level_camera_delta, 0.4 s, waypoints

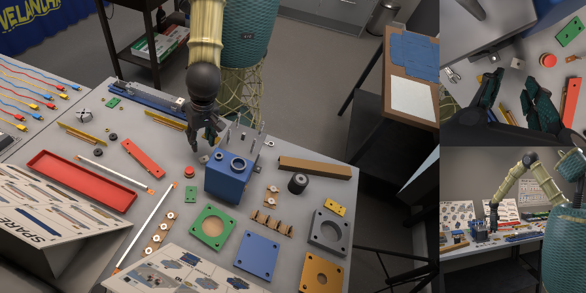R -10 601 500, 0 100 1, -90 0 -44, 44. Base. Camera 668, 6 78 62, 100 -8 0

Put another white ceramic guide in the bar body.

R504516488499500500500 B500500501
